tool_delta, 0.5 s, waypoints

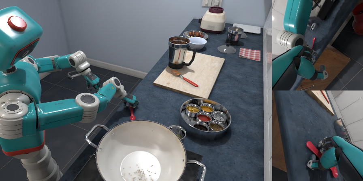R -23 656 740, 2 100 0, 100 -2 9, 14, tips 11 14 72, 11 47 73, 4 29 49, -6 27 43, -14 26 39. L -194 573 752, 0 100 -1, -85 0 52, 16, tips 10 -13 72, 11 -48 73, 4 -29 49, -6 -27 43, -14 -26 39. Camera 655, 0 60 80, 100 0 0

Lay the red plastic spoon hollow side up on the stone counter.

R500500500500500499492t501506500i500493500m500500500r500500500l500500500 L500500500500500500499t501500500m500500500l500500499
